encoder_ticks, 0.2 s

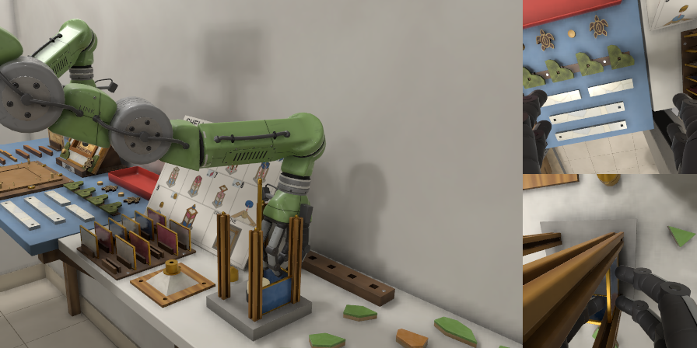R joints 4 34 21 34 132 126 120, 583 -245 80, -22 -4 -98, 95 20 -22, 11, tips 18 -14 147, 18 14 146, -18 14 146, -18 -14 147. L joints 36 -36 89 65 72 -162 126, 360 401 223, 0 0 -100, 0 -100 0, 126, tips 18 74 147, 18 -74 147, -18 -74 147, -18 74 147. Torso joints 839. Base. Camera 112 -1048 561, 45 84 -30, 88 -47 1
2091,2430,2290,2436,3549,3485,3408,11,18,-14,147,18,14,146,-18,14,146,-18,-14,147,2461,1635,3061,2785,2868,209,3479,126,18,74,147,18,-74,147,-18,-74,147,-18,74,147,839,0,0,2048

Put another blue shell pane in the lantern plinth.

2090,2412,2348,2436,3506,3551,3364,12,18,-14,147,18,14,146,-18,14,146,-18,-14,147,2461,1635,3061,2785,2868,209,3479,126,18,74,147,18,-74,147,-18,-74,147,-18,74,147,839,0,0,2048
